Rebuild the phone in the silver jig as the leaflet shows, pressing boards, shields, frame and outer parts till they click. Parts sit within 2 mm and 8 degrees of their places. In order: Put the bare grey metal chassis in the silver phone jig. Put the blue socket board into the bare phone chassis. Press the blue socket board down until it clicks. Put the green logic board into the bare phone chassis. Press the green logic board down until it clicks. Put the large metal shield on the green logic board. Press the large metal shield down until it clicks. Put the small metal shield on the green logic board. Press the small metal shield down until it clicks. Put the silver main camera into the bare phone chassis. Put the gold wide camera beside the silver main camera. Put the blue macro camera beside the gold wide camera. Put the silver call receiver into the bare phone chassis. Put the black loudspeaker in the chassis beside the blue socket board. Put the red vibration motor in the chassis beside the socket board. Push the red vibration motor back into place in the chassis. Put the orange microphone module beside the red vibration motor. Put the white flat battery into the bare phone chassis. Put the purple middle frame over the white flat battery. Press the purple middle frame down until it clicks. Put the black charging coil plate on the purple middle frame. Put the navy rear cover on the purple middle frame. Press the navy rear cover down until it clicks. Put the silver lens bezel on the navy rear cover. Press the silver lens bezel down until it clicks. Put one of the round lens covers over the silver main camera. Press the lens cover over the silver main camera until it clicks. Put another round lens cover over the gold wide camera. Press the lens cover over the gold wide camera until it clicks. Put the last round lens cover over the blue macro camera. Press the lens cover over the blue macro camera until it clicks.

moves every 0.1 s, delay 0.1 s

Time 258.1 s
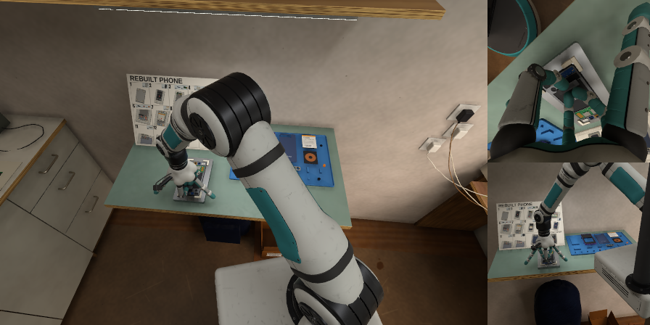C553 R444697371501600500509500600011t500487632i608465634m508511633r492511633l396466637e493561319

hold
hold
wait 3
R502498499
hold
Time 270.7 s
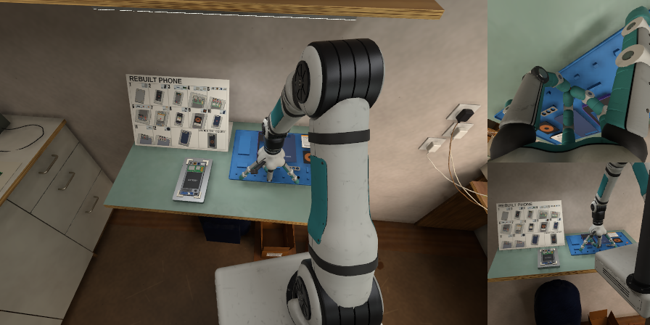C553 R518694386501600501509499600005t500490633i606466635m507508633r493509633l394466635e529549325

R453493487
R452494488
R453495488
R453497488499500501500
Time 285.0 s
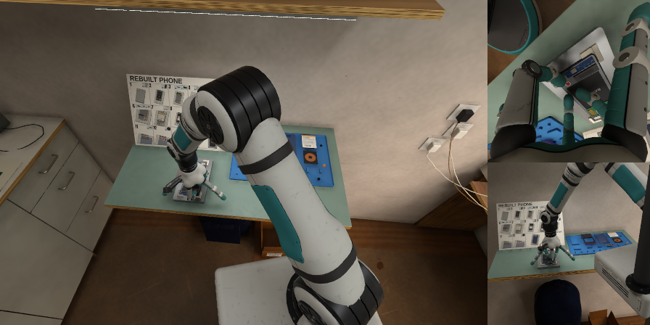C553 R453697372501600503509497600024t500480633i608465633m512516633r488516633l388464629e497558319

R502502510503500500500
R502503506502500500500
R502503502
hold
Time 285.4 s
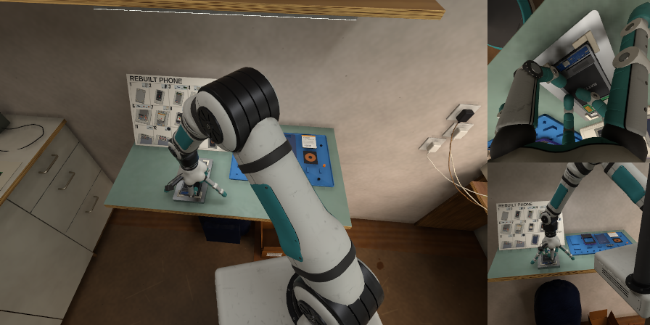C553 R453699375501600506509494599024t500481632i609465633m512516633r488516633l388464629e496559320

R502501499t500499500
hold
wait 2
R502497499t500499502
R502494499t500498502
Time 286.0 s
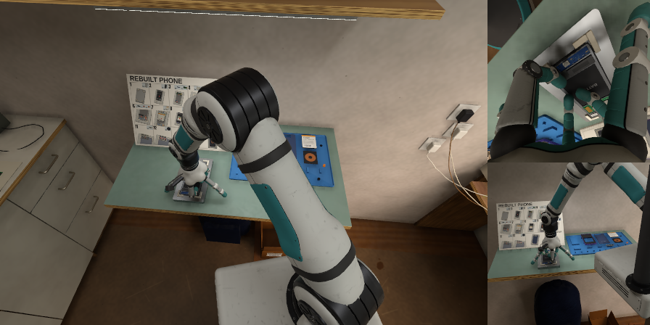C553 R453699375501600506509494599024t500480632i609465633m512516633r488516633l388464629e496559320

R501492499t500499501
R502491499
R509490501500498500500t500501499
R518489503500495500500
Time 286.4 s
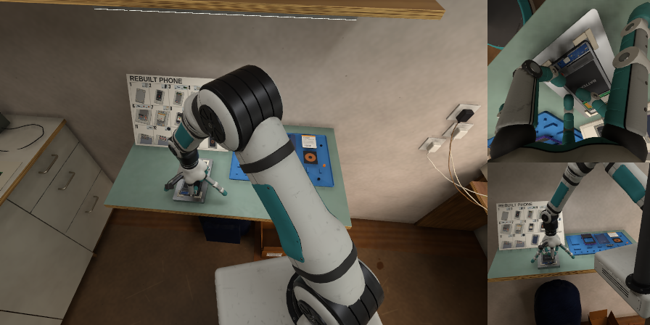C553 R455696375501600506508494600024t500479633i609465633m512516633r488516633l388464629e498557319

R532490506500491500500
R545492508500488500500
R552494510499487500500
R553496510499486500500
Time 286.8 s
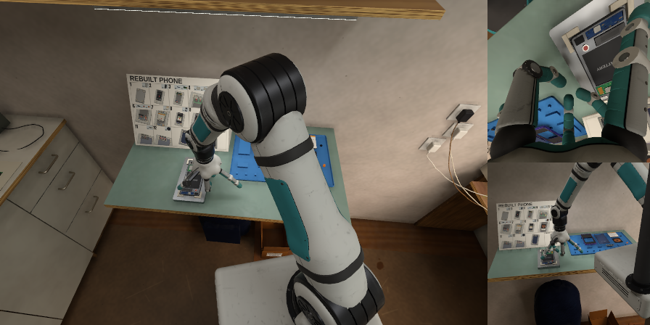C553 R471692379499600505492495600024t500480632i609465633m512516633r488516633l388464629e507552320

R552497510500486500500
R552497510500486499500
R552497510500486499500
R553497510499486499500
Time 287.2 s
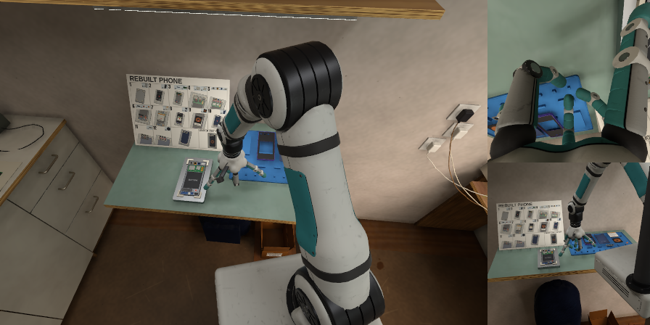C553 R493692383498600505471495596024t500480632i609465633m512516633r488516633l388464629e518549322

R553497510499486499500
R553497511500486500500
R552498510500486500500
R552499510500486499500
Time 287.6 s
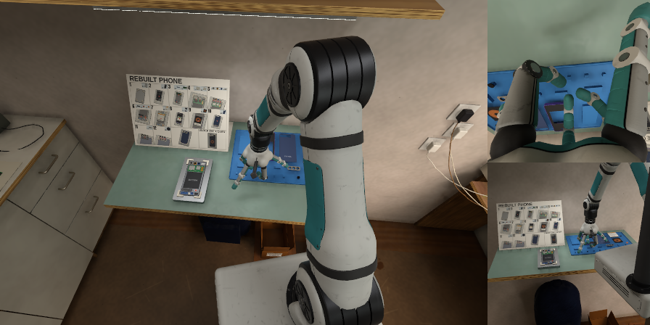C553 R515691388497600504452496587024t500480632i609465633m512516633r488516633l388464629e529548323

R552500510500485499500
R553500510500485499500
R553500510500486499500
R552500510500486499500
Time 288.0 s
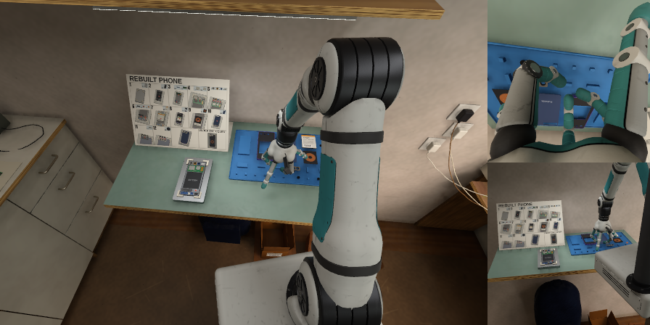C553 R537691393497600503434496575024t500480632i609465633m512516633r488516633l388464629e539550326

R552500510500486499500
R552500510500486499500
R552500510500486499500
R552501510500486499500
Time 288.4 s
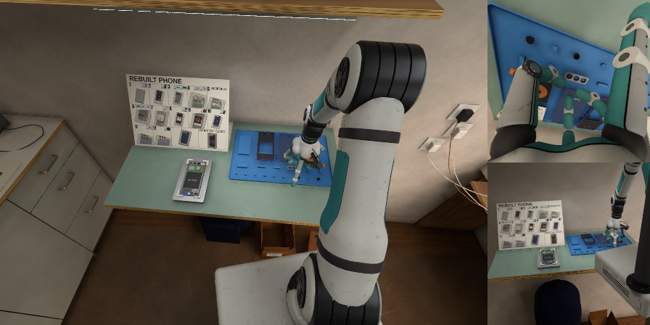C553 R559691397497600502420497559024t500480632i609465633m512516633r488516633l388464629e549553329

R550501510500486499500
R546502509500487499500
R535503507500490499500
R522503504500494499500
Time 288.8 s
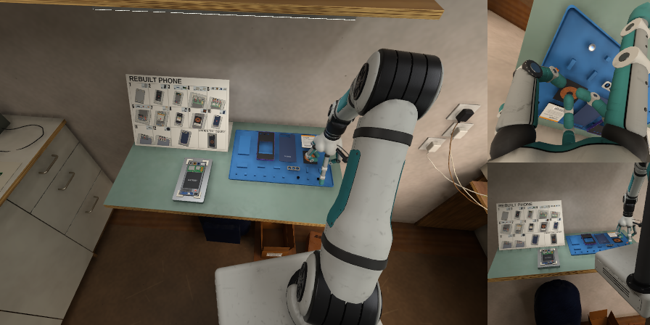C553 R578693402497600501410497543024t500480632i609465633m512516633r488516633l388464629e558558332

R511502501500497499500
R505501500
R502500500
hold
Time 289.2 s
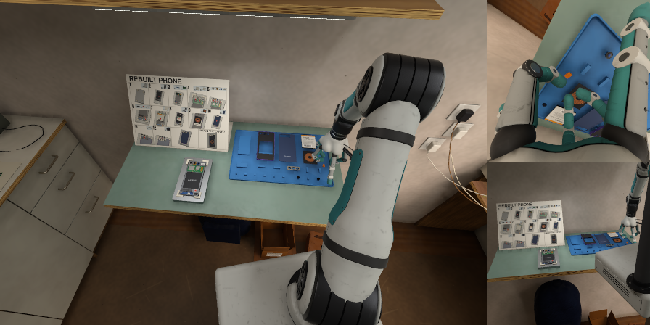C553 R582694402498600501409498541024t500480632i609465633m512516633r488516633l388464629e560560333

hold
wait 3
R498499499
hold
hold
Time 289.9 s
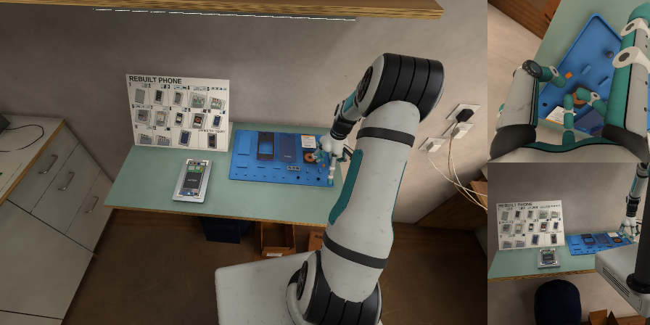C553 R581694402498600501409498541024t500480632i609465633m512516633r488516633l388464629e559559333

hold
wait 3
R500503498t500503500i504498496m498497500r502497500
R500506498t500502499m499498499r501498499
R500508498t500507495i502499498m496494495r505494495l501500502
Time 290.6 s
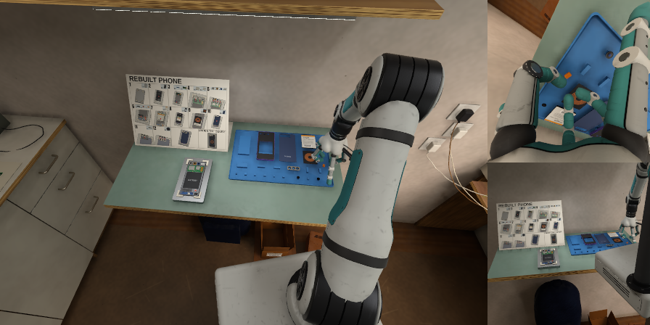C553 R581695402498600501409498541020t500482632i609464633m511515633r489515633l388464629e560560333

R500508499t500502500i504499496m499498500r501498500l499500500
R500508499500499500500t500502499i503499497m498498499r502498499l501500501
R500508499t500506496i501500499m496495496r504495496l505501504
R500509499t500500502i504499496m500500501r500500501l500499500
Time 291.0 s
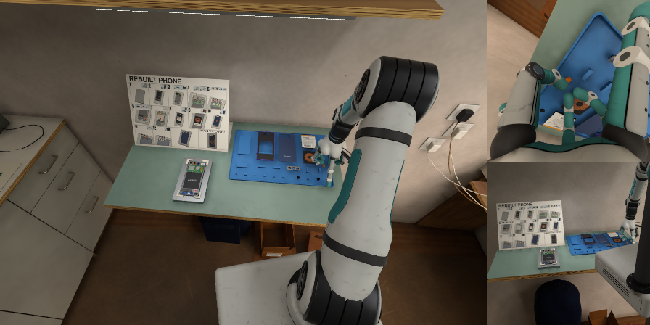C553 R581699402498600500408498540011t500486629i609465633m508511630r492511630l389464631e560562335

R500508499t500502500i502499498m499498500r501498500l501500501
R500507499t500496504i505498496m502502503r498503503l497499498
R500507499t500498502i503499498m501502502r499502502l499500499
Ri504499496m501502502
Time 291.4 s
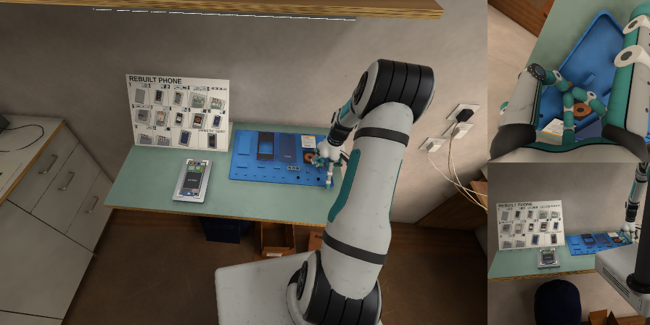C553 R581703402498600500408498540012t500486632i611464631m509511632r491511632l388463630e561565337

hold
R500499499
Ri503499497
hold
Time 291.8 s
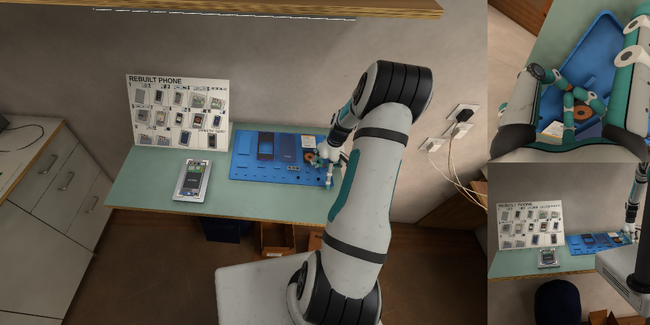C553 R581703402498600500408498540014t500485632i610464632m509512633r491512632l387463629e561565337

Ri502499498
Rt500504500m498497500r502497500
Rt500505500m497496500r503496500
Rt500505500m497496500
Rt500505500m497496500r503496500
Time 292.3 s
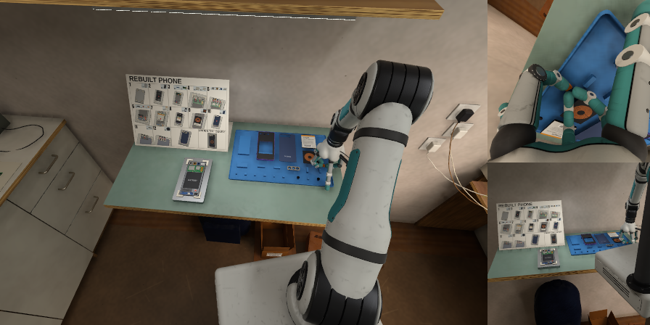C553 R581703402498600500408498540007t500489633i611464631m507510633r493510633l387463629e561565337

Rt500501499m499499499r501499499
Ri500501500m499499498l503501503
Ri499501501r501499497l504502504
hold
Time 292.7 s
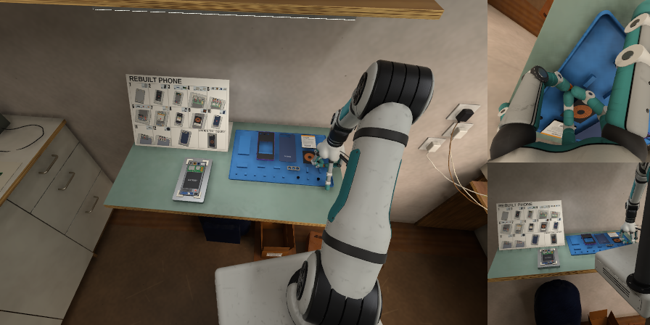C553 R581703402498600500408498540007t500489633i610465632m507509633r493510633l388463630e561565337

hold
R500498499
R500495499i501499499
R500491499
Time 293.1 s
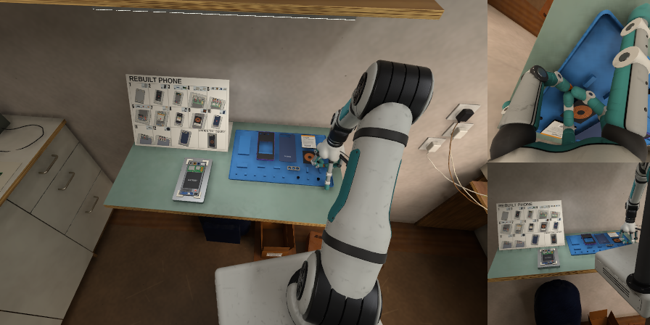C553 R581703402498600500408498540007t500489632i608465634m507509633r493510633l391465633e561564336

R500489499
R500490499
R500493499
hold
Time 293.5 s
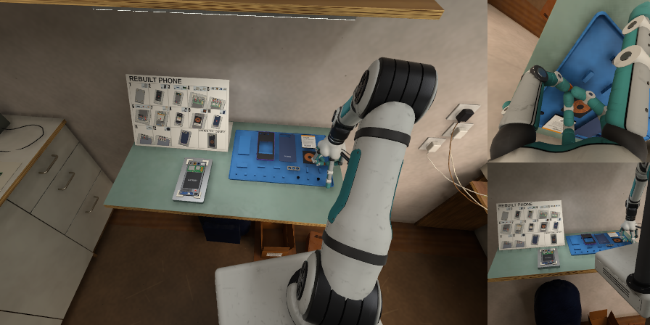C553 R581699402498600501408498540007t500489632i609465633m507509633r493510633l391465633e560562335

hold
hold
R493493497500502500500
R484487494500504500500
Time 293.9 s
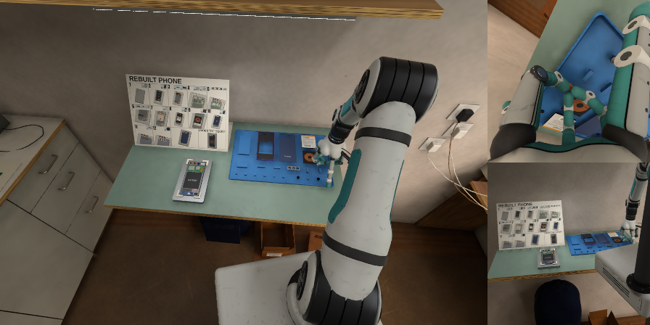C553 R580698402498600500409498541007t500489632i609464633m507509633r493510633l391465633e559561334

R469485490500508500500
R456488487500512500500
R449491486500514500500
R448494485500514500500
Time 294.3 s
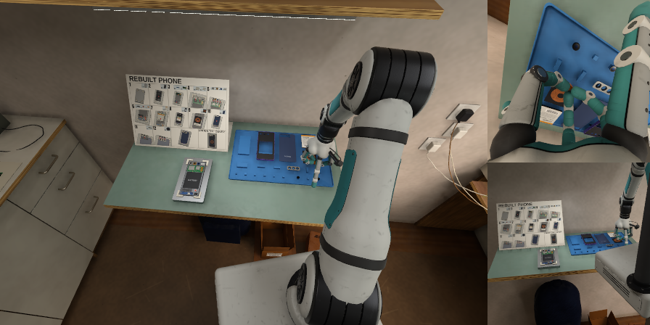C553 R564693397499600501416498555007t500489632i609464633m507509633r493510633l391465633e551554330

R448496484500514500500
R448497484500515500500
R449496485500515500500
R449496485500514501500
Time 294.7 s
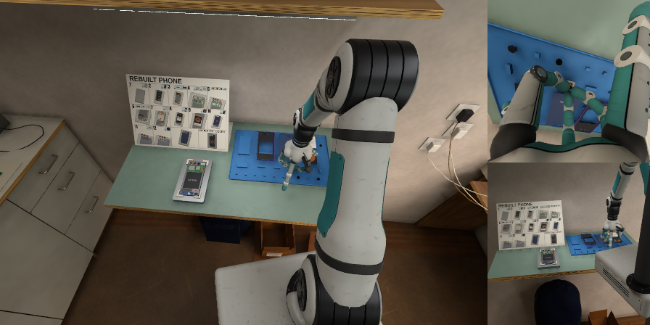C553 R541692391500600501430499572007t500489632i609464633m507509633r493510633l391465633e540550326

R448496485500514501500
R448497485499514501500
R449498484499514501500
R449499485500515501500
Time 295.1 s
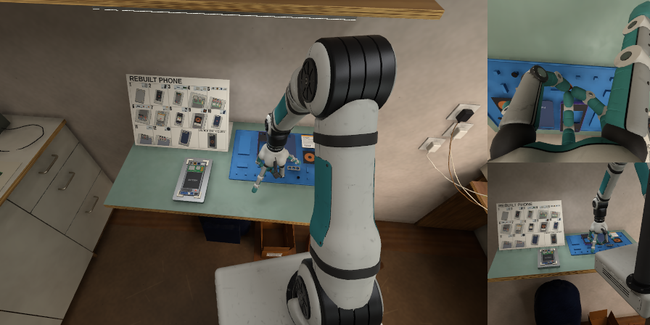C553 R519691385500600501447499585007t500489632i609464633m507509633r493510633l391465633e530547323

R449500485500515500500
R449501485500514500500
R449501485500514501500
R449501485500515501500
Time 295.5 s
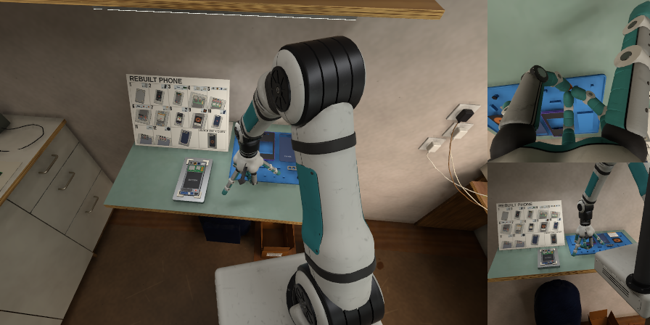C553 R497691379501600501467499594007t500489632i609464633m507509633r493510633l391465633e519548320

R449501485499515501500
R449502485499514501500
R450502485500514501500
R450502485500514501500
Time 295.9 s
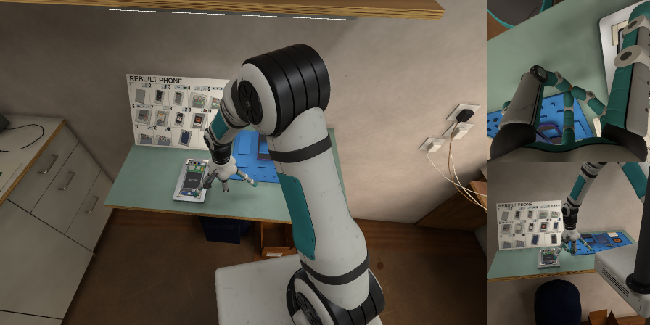C553 R474692372501600500488500599007t500489632i609464633m507509633r493510633l391465633e508550318

R452504485500514501500
R455506487500513501500
R467508490500509501500
R480508494500506501500
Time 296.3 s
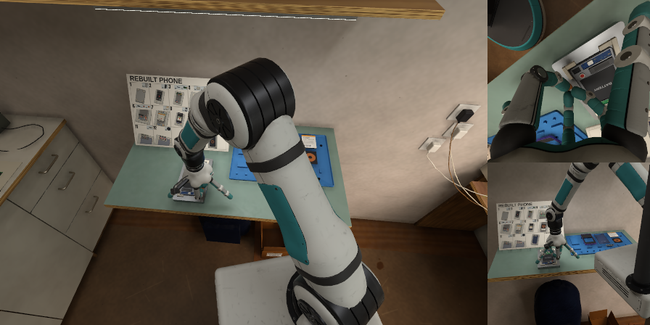C553 R456695367501600500506500600007t500489632i609464633m507509633r493510633l391465633e499555317

R491505497
R497503498
hold
hold
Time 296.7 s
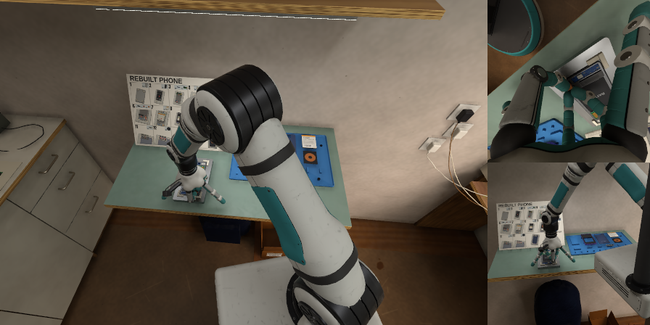C553 R453697366500600500508500600007t500489632i609464633m507509633r493510633l391465633e497556317

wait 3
R502498499
R503498499m498499498r501499499
hold
hold
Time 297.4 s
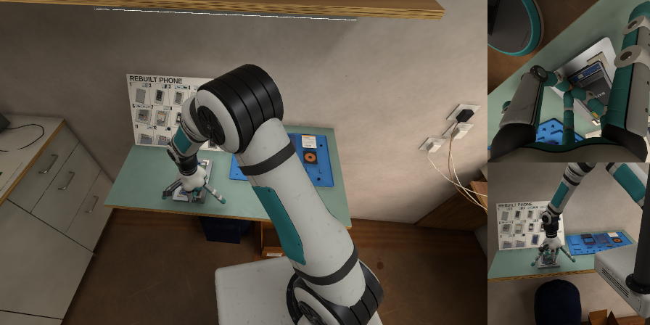C553 R453697366500600500508500600007t500489632i609464633m507509632r493510633l391465633e497556317

hold
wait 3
R501503499500501500500
R501506499
R501505499
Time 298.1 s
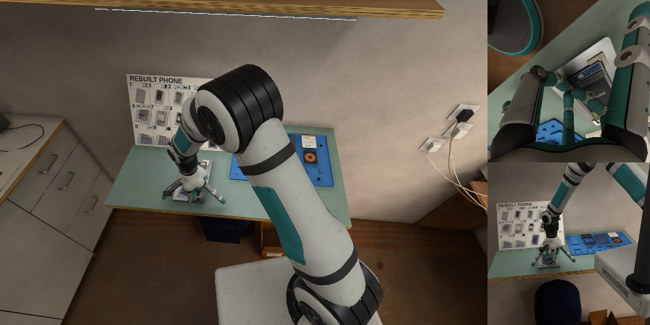C553 R453698366500600500509500600007t500489632i609464633m507509632r493510633l391465633e496557318

hold
R501499499
hold
hold
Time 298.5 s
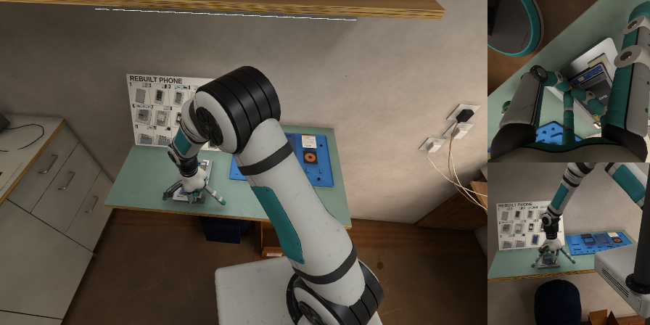C553 R453699366500600500509500600007t500489632i609464633m507509632r493510633l391465633e496557318

Rm499499500r501499500
Rm499500500r501500500
Rt500499500m500501500r500501500
Rm501501500r499501500
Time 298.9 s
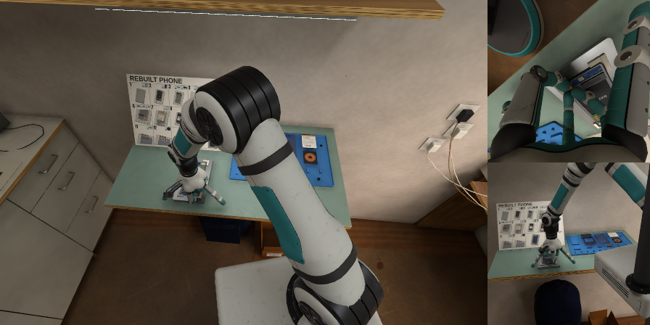C553 R453699366500600500509500600007t500489632i609464633m507510633r493510633l391465633e496557318

Rt500498500
Rt500497500m502502500r498502500l499500499
Rt500495500m503504500r498504500
Rt500493500i502499498m504505500r497505500l498499498
